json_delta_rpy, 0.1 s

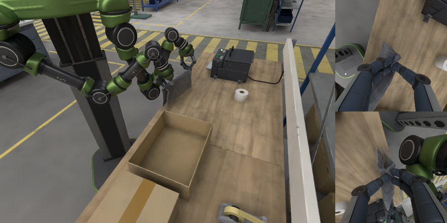R 168 398 1037, -44 10 -90, -76 -57 31, 1, tips 0 -11 145, 12 7 147, -12 7 147. L 37 600 1038, -8 19 -98, 51 85 12, 0, tips 0 11 145, 12 -4 146, -12 -5 146. Camera 975 139 1573, -72 23 -66, 35 94 -5

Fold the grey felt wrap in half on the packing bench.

{"right": {"position": {"x": 8.5, "y": 5.3, "z": -9.1}, "rotation": {"roll": -0.7, "pitch": -1.4, "yaw": -0.8}, "grip": 0.00}, "left": {"position": {"x": 9.2, "y": 4.5, "z": -9.1}, "rotation": {"roll": -1.0, "pitch": 0.0, "yaw": -2.5}}}
